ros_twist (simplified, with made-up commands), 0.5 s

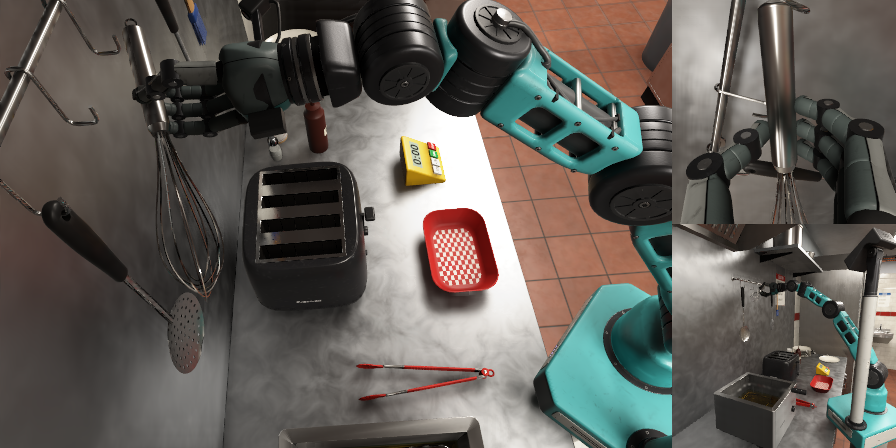R 599 425 1501, 67 73 -11, 22 -33 -92, 15, tips 0 -16 122, 19 14 122, 0 14 123, -19 13 123. Camera 240 542 1792, 40 -35 -85, -74 -67 -7

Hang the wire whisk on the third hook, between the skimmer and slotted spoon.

twist: {linear: {x: 0.013, y: 0.015, z: -0.006}, angular: {x: 0.00, y: 0.00, z: 0.00}}
gripper: {position: 0.000}
thumb: {thumb_x: 0.000, thumb_y: 0.000, thumb_z: 0.000}
index: {index_x: 0.000, index_y: 0.000, index_z: 0.000}
middle: {middle_x: 0.000, middle_y: 0.000, middle_z: 0.000}
ring: {ring_x: 0.000, ring_y: 0.000, ring_z: 0.000}
